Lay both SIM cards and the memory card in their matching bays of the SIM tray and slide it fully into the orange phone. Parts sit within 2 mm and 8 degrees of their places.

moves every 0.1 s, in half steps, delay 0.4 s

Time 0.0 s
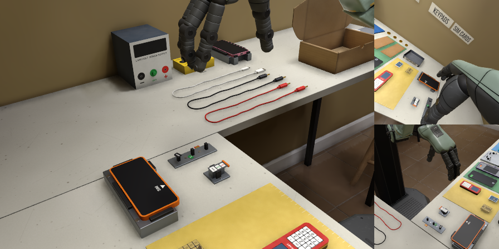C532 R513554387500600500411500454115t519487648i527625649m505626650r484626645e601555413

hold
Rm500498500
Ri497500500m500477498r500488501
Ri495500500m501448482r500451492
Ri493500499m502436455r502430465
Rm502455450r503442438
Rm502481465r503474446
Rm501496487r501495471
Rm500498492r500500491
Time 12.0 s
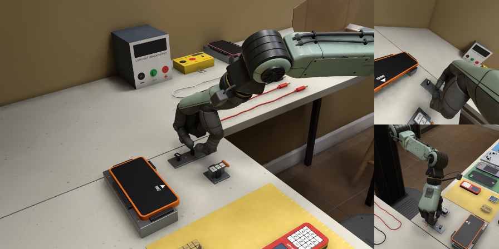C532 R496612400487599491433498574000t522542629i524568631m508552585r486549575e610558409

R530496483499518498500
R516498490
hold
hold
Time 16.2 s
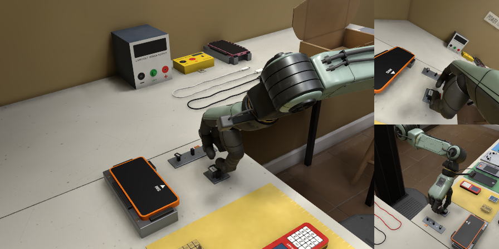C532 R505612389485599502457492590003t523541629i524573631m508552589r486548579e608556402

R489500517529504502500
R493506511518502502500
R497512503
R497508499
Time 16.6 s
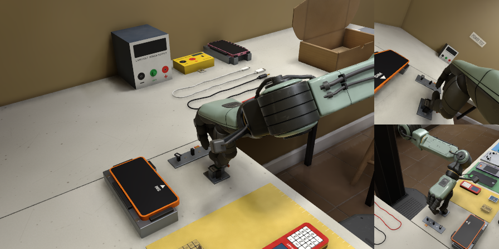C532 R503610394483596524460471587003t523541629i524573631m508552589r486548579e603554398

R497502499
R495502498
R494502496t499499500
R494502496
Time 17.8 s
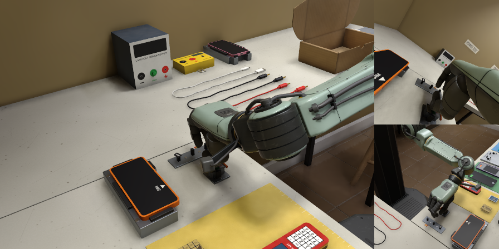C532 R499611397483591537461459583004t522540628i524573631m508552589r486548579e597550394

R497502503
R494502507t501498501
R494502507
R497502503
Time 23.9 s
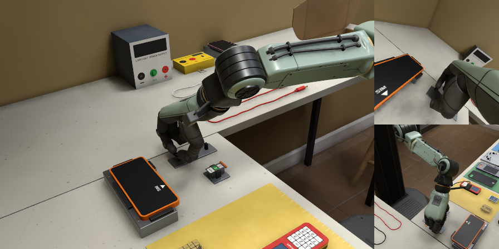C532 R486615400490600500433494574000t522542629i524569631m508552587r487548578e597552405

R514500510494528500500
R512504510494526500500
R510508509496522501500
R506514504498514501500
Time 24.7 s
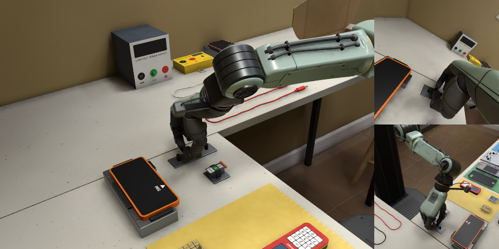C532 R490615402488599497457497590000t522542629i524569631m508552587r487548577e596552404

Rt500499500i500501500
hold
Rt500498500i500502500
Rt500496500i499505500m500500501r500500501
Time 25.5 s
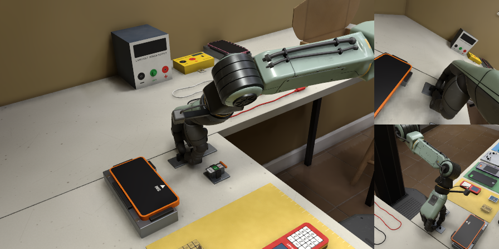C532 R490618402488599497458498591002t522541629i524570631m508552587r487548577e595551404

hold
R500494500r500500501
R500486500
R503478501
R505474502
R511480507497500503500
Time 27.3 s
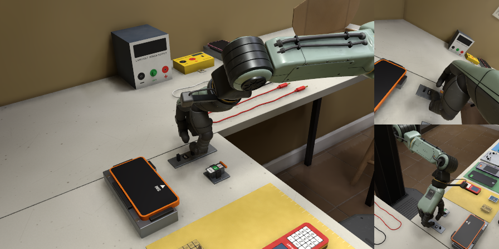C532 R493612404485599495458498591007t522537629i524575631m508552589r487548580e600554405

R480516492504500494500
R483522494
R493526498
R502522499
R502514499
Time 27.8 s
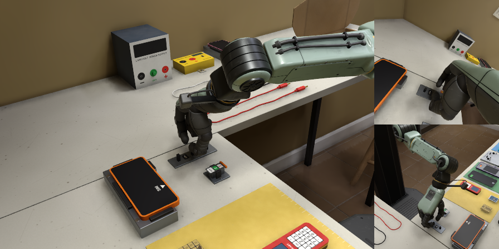C532 R492613403486599495458498591007t522537629i524575631m508552589r487548580e598553405

hold
hold
hold
hold
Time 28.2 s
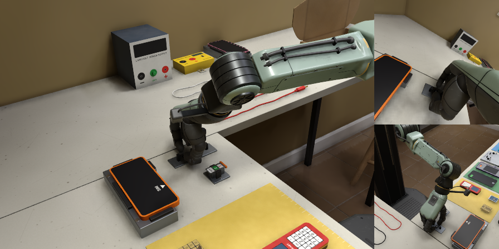C532 R489618403488599497458498591007t522537629i524575631m508552589r487548580e594551404

Rt500502501i500496500
Rt500504501i501495500
Ri501495500
Rt500503500i501495500
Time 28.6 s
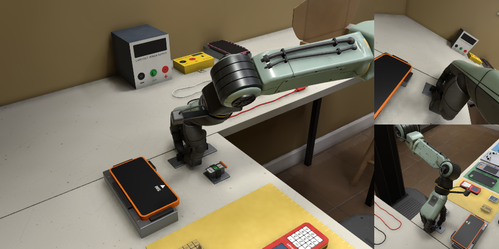C532 R489619403488599497458498591007t522538628i524575631m508552589r487548580e594551404

Rt500502500i500495500
Rt500499499i500498498m500500499r500500499
Rt500500499m500500497r500500497
Rm500500496r500500496
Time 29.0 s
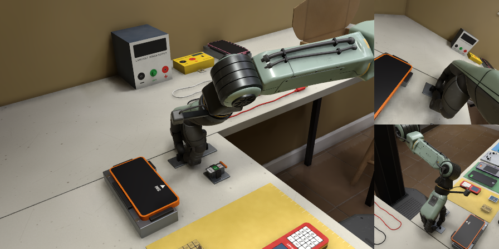C532 R489619402488599497458498591001t522541629i524570631m508552589r487548580e594551404

Rt500502500i500497500m500500496r500500496
Ri500497500m500500497
Rm500500497r500501498
R500500500t500501500
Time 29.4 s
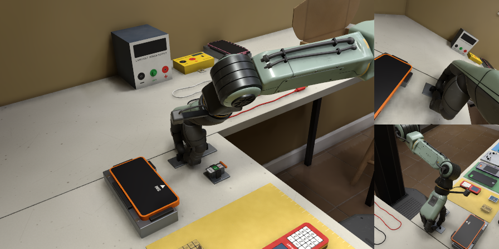C532 R489619403488599497458498591002t522540628i524570630m508552587r487548578e594551404

R500492500i500498499m500500499
R500482500m500500501
R500470500i500499499m500500502r500500501
R512468491
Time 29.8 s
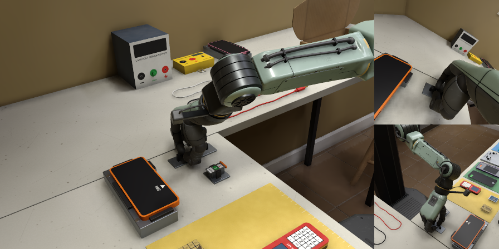C532 R489618403488599497458498591002t522540628i524569631m508553583r487549574e594551404

R528474479m500500502r500500502
R544484469
R550488462
R554490461m500500501
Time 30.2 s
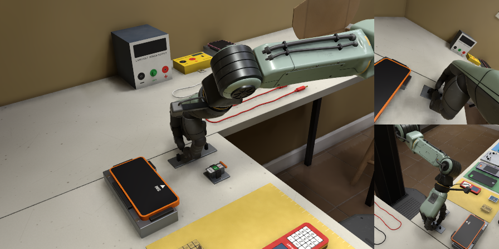C532 R489615403488599497458498591002t522540629i524569631m508552584r487549574e595551404

R552492462
R543494467499498498500
R533496475
R520496484
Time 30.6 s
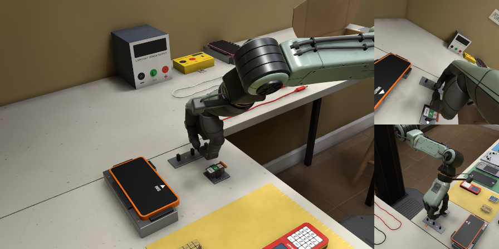C532 R499610395488599497458497591002t522540629i524569631m508552585r487549576e602554403

hold
hold
R500500500
hold
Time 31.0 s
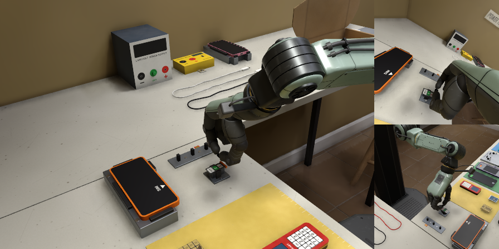C532 R508609388488599497457498590002t522540629i524569631m508552586r487549576e609557403

R500500500
hold
hold
hold
hold
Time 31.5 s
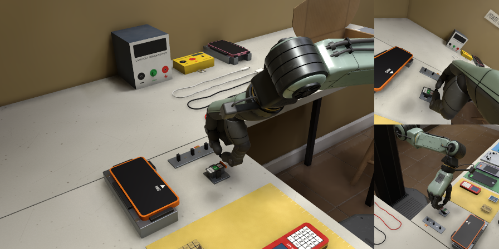C532 R509608388488599497457498590002t522540629i524569631m508552586r487549576e609557402

R485508493
R471514485500498500500
R471520485
R479522489
R489514493t500501499r500499501
R497502499
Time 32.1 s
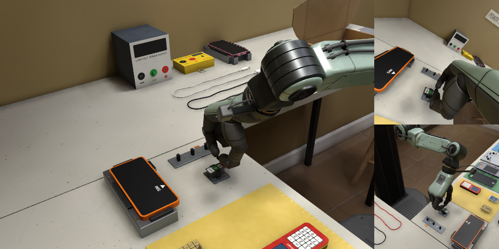C532 R506610387488599497457498590002t522540629i524569631m508552586r487549576e608556402

hold
hold
R500502500
R500504500
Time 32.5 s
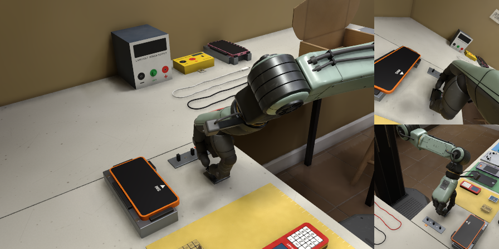C532 R502613385489599497457498590002t522540629i524569631m508552586r487549576e603554399

R500504500
hold
hold
hold
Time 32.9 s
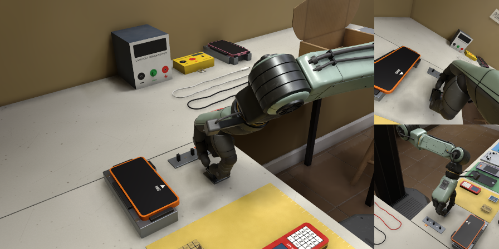C532 R502613385489599497457498590002t522540628i524569631m508552586r487548577e603554400

Rt500501500i500499500
Rt500499500i500501500
hold
Rt500498500i500502500
Rt500498500i499504500m500500502r500500501
Rt500499500r500500502
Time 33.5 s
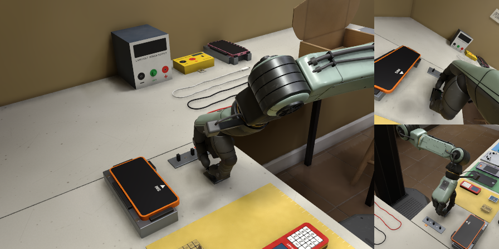C532 R502614385489599497457498590002t522540628i524569631m508552586r487548577e603554400

Rt500501500m500500503
Rt500501500
Rr500500501
hold
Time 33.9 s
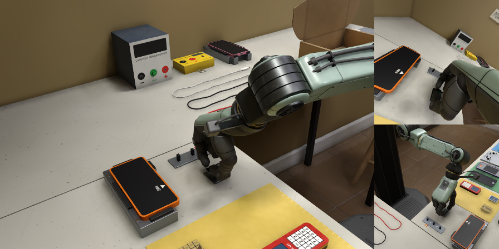C532 R502614385489599497457498590005t522538628i524571631m508552586r487548577e603554400

hold
R497492503507500502500
R495484508514500503500
R493486515521502505500t500501500
R491490522529504504500
R487492524534504505500
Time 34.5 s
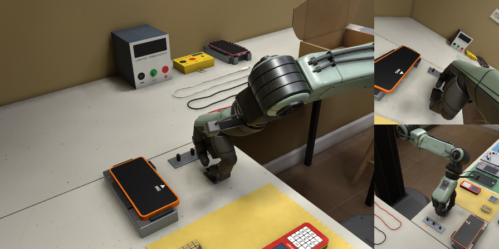C532 R502614385489599497457498590005t522539628i524574631m508552589r487548580e603554400

R487492522534504505500t500501500i500499499
R489496521530504506500t501500500m500500499r500500499
R492500518525502506500t500501500i500499500m500500501r499500500
R496506512516500503500t500500499i500499500m500500499
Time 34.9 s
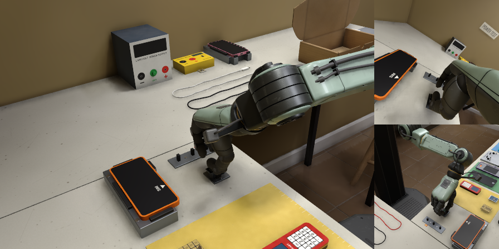C532 R501611389486598513458483589005t522539628i524574631m508552589r487548580e601553397

R500510504t499500500r500500499
R500508500m500501500r501500500
Rt500500501m500500501
R500502496r500500501
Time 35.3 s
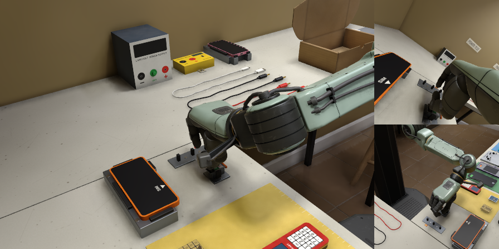C532 R498610395483592535461461584004t523540628i524573630m508552589r487548579e596550393

R502502493
R499502498
R498502505
R495502508
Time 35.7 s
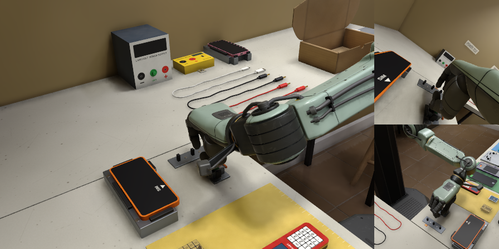C532 R498611396483591537461459583003t522541628i524572630m508552589r487548579e596549392

R495502508
R497502503t501499500
R502502495
R505502492
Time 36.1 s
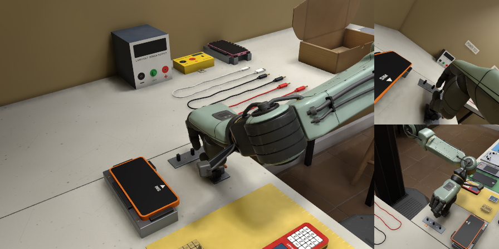C532 R498611395483591537461459583003t522541629i524572630m508552589r487548580e595549392

R504502494t500498501
R500502500
R497500503
R497498503
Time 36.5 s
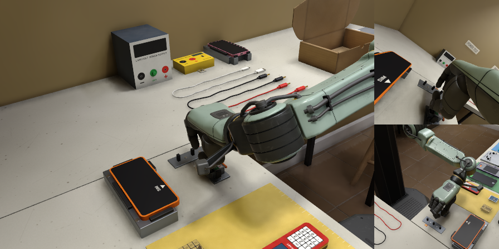C532 R497611396483591537461460583003t522541628i524572630m508552589r487548580e595549392

R499494503
hold
Rt500501499
hold
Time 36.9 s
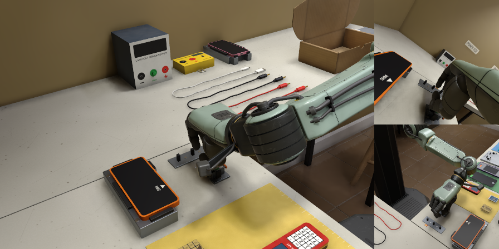C532 R498611395483591537461459583004t523540629i524572630m508552589r487548580e595549392

hold
R500486500
R500474500
R500472500
R500478500
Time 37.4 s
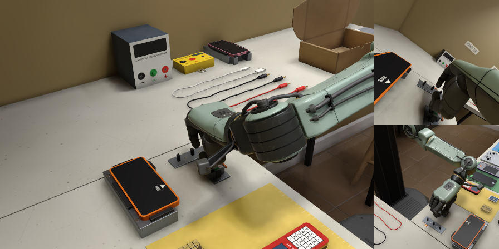C532 R498610395483591537461459583004t523540629i524572630m508552589r487548580e595549392

R500488500
hold
hold
Ri500501501
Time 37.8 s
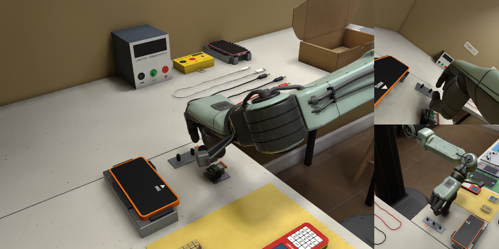C532 R498607395483591537461459583003t523540628i524572630m508552589r487548580e596550393

R500498500t515507502i499512507m499502504r500500501
Rt541525499i497538513m498514538r500499519
Rt553545486i504577498m496565560r496531556
Rt541558470i509577484m498617533r492592555
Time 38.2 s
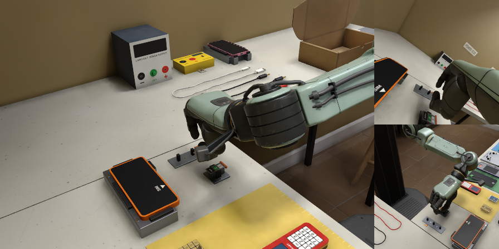C532 R498604395483591537461459583003t523540628i524572630m508552589r487548580e597550393

Rt509559461i509549479m500613491r492616518
Rt491542469i508517488m501565471r496587483
Rt488520485i504509492m501513490r499536479
Rt493504499i499493507m500491507r499511490
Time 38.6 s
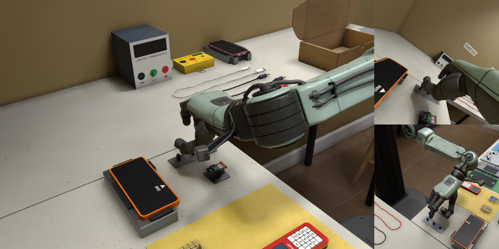C532 R498604395483591537461459583021t573572624i524634640m505591646r484561624e597550393

Rt497484511i490457527m499444525r500477515
Rt489466516i489417532m500395502r504420519
Rt476452511i494408516m502395462r508387480
Rt463448498m503436445r508412445
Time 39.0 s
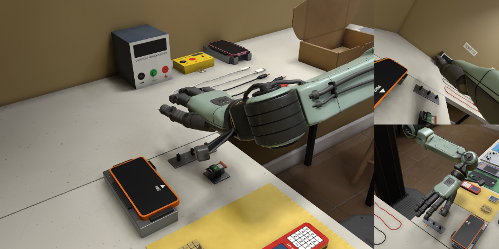C532 R498604395483591537461459583032t572622588i534668620m506678628r478667623e597550393

Rt472464494i501473496m502480464r504463446
Rt484482495i500494498
Rt492496495i500498499m500499493r501499492
R501502504t496497497i501495499m500500494r500501495
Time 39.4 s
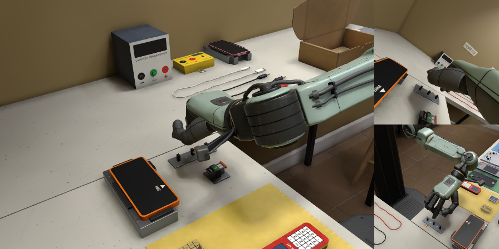C532 R498604395483591537461459583000t552582605i522577653m506561617r484564624e597550393

R504504522499500503500i501495499r500501496
R507508542498500507500t499498499i501495499
R511510560500500511500i500499500
R512512568500500511500
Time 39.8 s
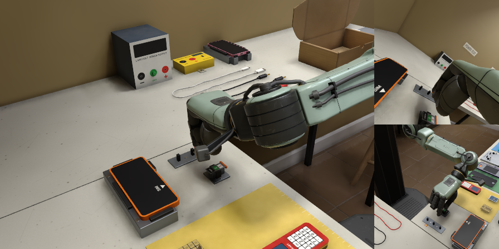C532 R498604395483591537461459583000t529555598i522562650m507553592r487547583e597550393

R509512560500500511500
R507508542501500508500
R506504521
hold
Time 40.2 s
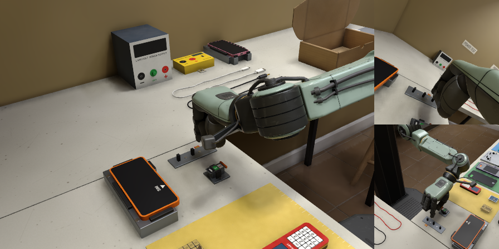C532 R499606406478590537464458583000t528553597i523558649m507553590r487548580e602553398

R500502500
hold
hold
hold
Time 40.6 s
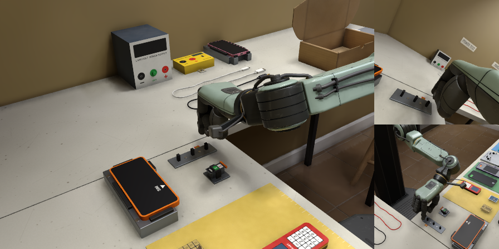C532 R501607413474589536465456583000t528553597i523557649m507553590r487548580e608556403

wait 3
R490504495
R479508490
R482516492
R490524497
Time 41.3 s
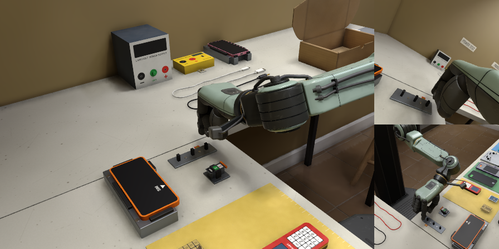C532 R501608413474589537465456583000t528553597i523557649m507553590r487548580e608556403

R497524499
R500518500
R500514500
R500512500
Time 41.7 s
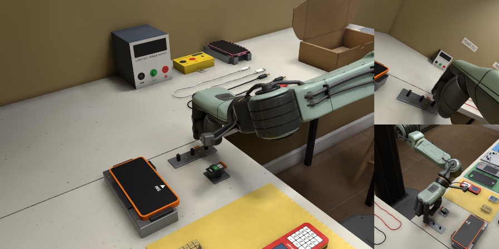C532 R497611412474589537466456583000t528553597i523557649m507553590r487548580e604555402

hold
R500502500
hold
hold
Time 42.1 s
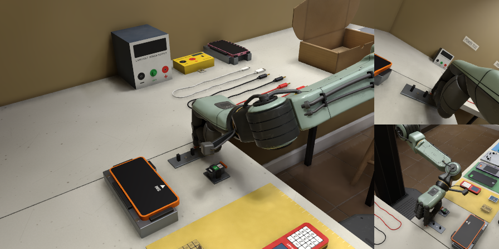C532 R497614412474589537466456583000t528553597i523557649m507553590r487548580e602554401

R506500504
R511500507
R514500508
R514500508
R514500508
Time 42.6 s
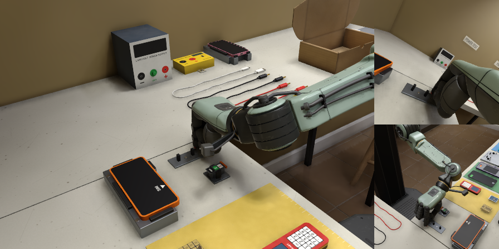C532 R497615412474589537466456583000t528553597i523557649m507553590r487548580e602554401

R512500509
R512500509
R512500509
R514500508
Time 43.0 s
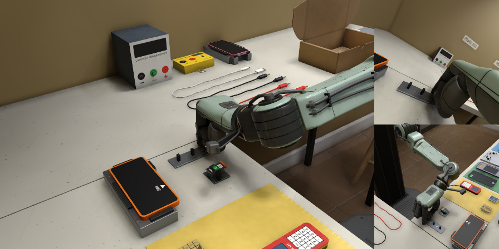C532 R500615413474589537465456583000t528553597i523557649m507553590r487548580e605555402

R514500508
R512500509
R512500509
R508494505
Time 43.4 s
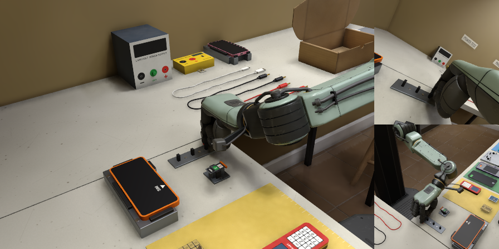C532 R503615415474589537465456583000t528553597i523557649m507553590r487548580e609557404

R503484501
R500470500
R500462500
R500460500
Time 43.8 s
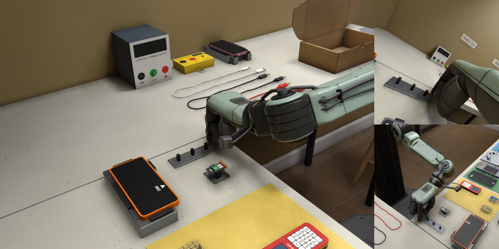C532 R506615417474589537465456583000t528553597i523557649m507553590r487548580e612558406

R500464500
R500480500
R500494500
hold
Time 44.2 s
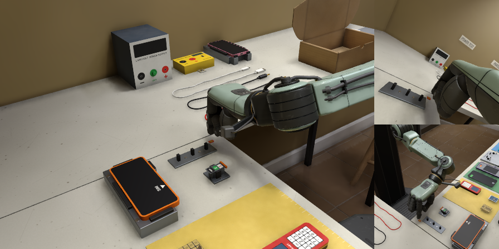C532 R506610417474589537465456583000t528553597i523557649m507553590r487548580e613559406

hold
R500490500
R500480500
R500478500
R500482500
